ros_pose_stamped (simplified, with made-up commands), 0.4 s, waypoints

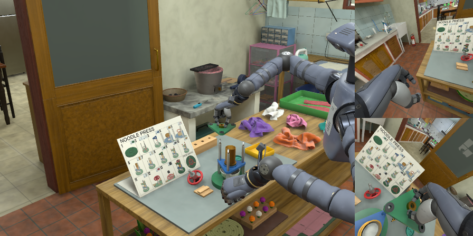R 564 -237 275, 4 -2 -100, 93 -36 4, 12, tips 15 29 124, 16 67 125, 7 45 62, -10 43 56, -22 42 51. L 441 301 235, 7 -42 -91, -99 -17 0, 15, tips 15 -26 124, 15 -68 125, 7 -43 74, -10 -40 66, -22 -39 59. Base. Camera 317 1412 978, 25 -89 -37, -97 -26 -3
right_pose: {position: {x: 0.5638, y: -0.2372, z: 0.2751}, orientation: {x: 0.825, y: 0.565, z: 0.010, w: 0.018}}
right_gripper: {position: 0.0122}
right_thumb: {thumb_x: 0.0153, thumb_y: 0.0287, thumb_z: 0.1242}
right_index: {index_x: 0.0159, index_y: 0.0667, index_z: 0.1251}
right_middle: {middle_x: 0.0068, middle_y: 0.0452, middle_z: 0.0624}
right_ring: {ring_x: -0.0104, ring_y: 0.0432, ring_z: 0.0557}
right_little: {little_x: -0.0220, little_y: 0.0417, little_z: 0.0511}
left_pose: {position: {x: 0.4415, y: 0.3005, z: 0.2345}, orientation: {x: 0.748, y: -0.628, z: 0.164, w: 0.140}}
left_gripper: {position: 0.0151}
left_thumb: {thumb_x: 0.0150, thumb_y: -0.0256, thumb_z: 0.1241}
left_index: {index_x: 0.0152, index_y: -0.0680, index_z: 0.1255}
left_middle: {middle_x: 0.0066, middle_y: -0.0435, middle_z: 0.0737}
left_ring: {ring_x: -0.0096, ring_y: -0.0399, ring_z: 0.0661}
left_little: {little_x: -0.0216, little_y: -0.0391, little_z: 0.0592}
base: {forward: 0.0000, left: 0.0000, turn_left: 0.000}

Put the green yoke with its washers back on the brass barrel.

right_pose: {position: {x: 0.5215, y: -0.1733, z: 0.2655}, orientation: {x: 0.869, y: 0.495, z: 0.008, w: 0.016}}
right_gripper: {position: 0.0000}
right_thumb: {thumb_x: 0.0161, thumb_y: 0.0423, thumb_z: 0.1202}
right_index: {index_x: 0.0171, index_y: 0.0543, index_z: 0.1221}
right_middle: {middle_x: 0.0069, middle_y: 0.0444, middle_z: 0.0630}
right_ring: {ring_x: -0.0107, ring_y: 0.0436, ring_z: 0.0554}
right_little: {little_x: -0.0212, little_y: 0.0409, little_z: 0.0519}
left_pose: {position: {x: 0.4410, y: 0.3006, z: 0.2344}, orientation: {x: 0.748, y: -0.628, z: 0.165, w: 0.140}}
left_gripper: {position: 0.0153}
left_thumb: {thumb_x: 0.0153, thumb_y: -0.0260, thumb_z: 0.1239}
left_index: {index_x: 0.0153, index_y: -0.0675, index_z: 0.1253}
left_middle: {middle_x: 0.0066, middle_y: -0.0435, middle_z: 0.0739}
left_ring: {ring_x: -0.0097, ring_y: -0.0399, ring_z: 0.0661}
left_little: {little_x: -0.0214, little_y: -0.0391, little_z: 0.0593}
base: {forward: -0.0001, left: 0.0000, turn_left: 0.000}
